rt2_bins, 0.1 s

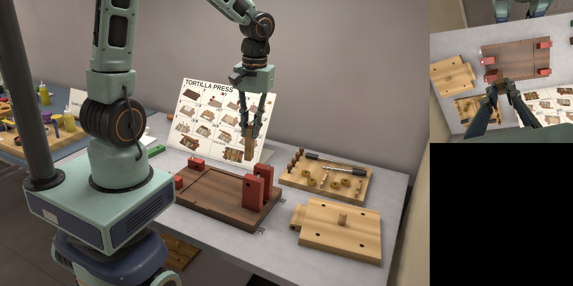R 352 -176 1096, 1 1 -100, -13 99 1, 18. Base. Camera -441 -556 1500, 75 47 -45, 53 -85 0

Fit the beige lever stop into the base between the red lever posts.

0 123 115 123 127 129 121 253 128 128 128
